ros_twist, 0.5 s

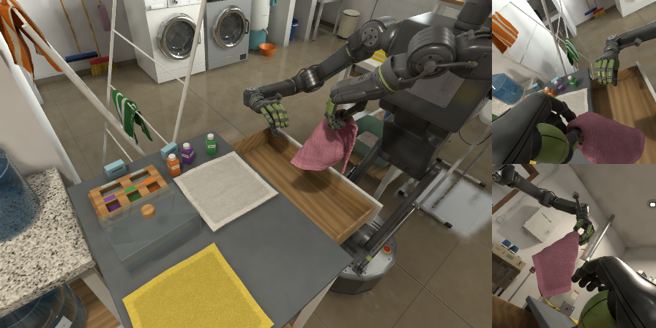R 405 -256 945, 27 84 -47, 14 45 88, 70, tips 15 4 124, 21 89 125, 4 90 125, -12 89 121, -28 92 108. L 459 -29 1135, -9 -1 -100, -35 93 3, 0, tips 23 -53 117, 21 -68 125, 5 -42 122, -13 -50 121, -28 -52 109. Base. Camera 982 231 1495, -48 -53 -70, -78 62 6

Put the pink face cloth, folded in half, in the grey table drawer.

right_twist: {linear: {x: 0.000, y: 0.000, z: 0.000}, angular: {x: 0.00, y: 0.00, z: 0.00}}
right_gripper: {position: 0.070}
right_thumb: {thumb_x: 0.000, thumb_y: 0.000, thumb_z: 0.000}
right_index: {index_x: 0.000, index_y: 0.000, index_z: 0.000}
right_middle: {middle_x: 0.000, middle_y: 0.000, middle_z: 0.000}
right_ring: {ring_x: 0.000, ring_y: 0.000, ring_z: 0.000}
right_little: {little_x: 0.000, little_y: 0.000, little_z: 0.000}
left_twist: {linear: {x: 0.004, y: 0.001, z: 0.003}, angular: {x: -0.01, y: 0.00, z: 0.08}}
left_gripper: {position: 0.000}
left_thumb: {thumb_x: 0.000, thumb_y: 0.000, thumb_z: 0.000}
left_index: {index_x: 0.000, index_y: 0.000, index_z: 0.000}
left_middle: {middle_x: 0.000, middle_y: 0.000, middle_z: 0.000}
left_ring: {ring_x: 0.000, ring_y: 0.000, ring_z: 0.000}
left_little: {little_x: 0.000, little_y: 0.000, little_z: 0.000}
cmd_vel: {linear: {x: 0.000, y: 0.000}, angular: {z: 0.000}}
